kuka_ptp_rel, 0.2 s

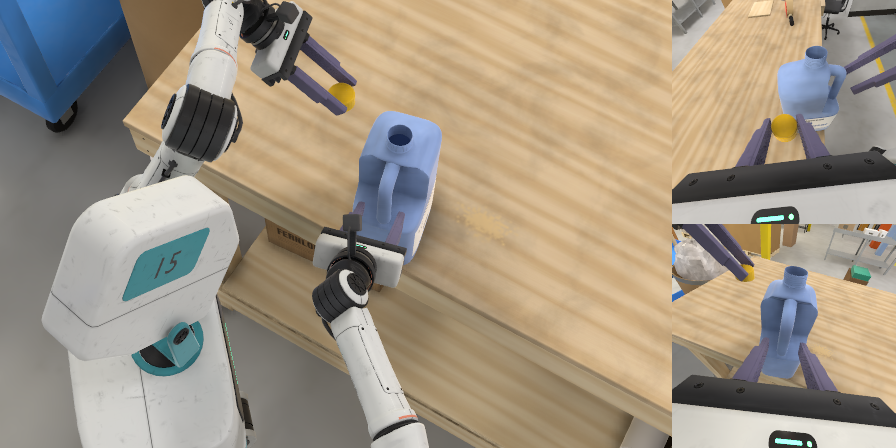R joints 112 16 -89 112 -110 48 55, 425 176 209, 42 71 -57, 86 -51 0, 55. L joints 156 -9 112 112 70 87 -116, 418 392 254, 61 -36 -70, -51 -86 0, 46. Torso joints 384. Camera 205 -504 1552, 10 45 -89, 97 -24 -1

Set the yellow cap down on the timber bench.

R: PTP_REL {A1 1.74, A2 3.20, A3 2.01, A4 2.85, A5 3.76, A6 1.60, A7 -1.09}
R: GRIP(71.0)
L: PTP_REL {A1 -2.76, A2 3.81, A3 1.30, A4 4.24, A5 2.55, A6 -4.06, A7 -7.93}
L: GRIP(35.4)
